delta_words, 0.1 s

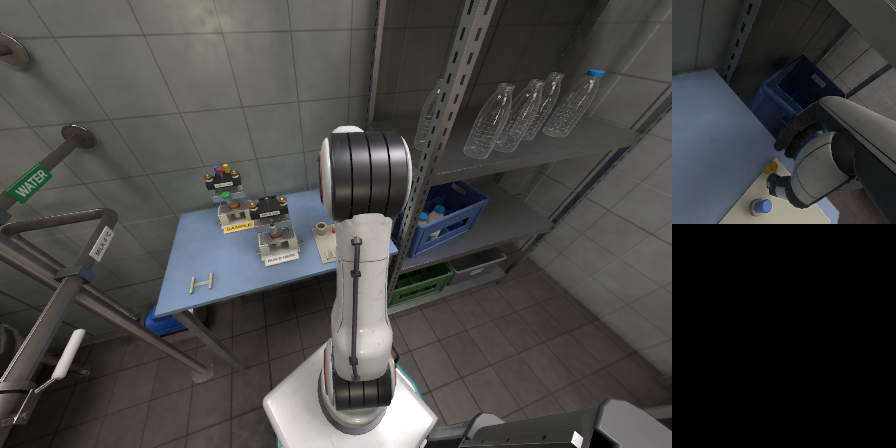R 99 588 697, 0 100 0, 81 0 58, 39, tips 21 36 176, 34 97 178, 9 96 177, -14 57 94, -30 56 85. Base. Camera 1461, 0 70 71, 100 0 0

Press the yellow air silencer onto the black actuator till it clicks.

R left 1 near 1 tipaway 0 close 1t500500500i500499500m500499500r500500500l500500500 B500500500
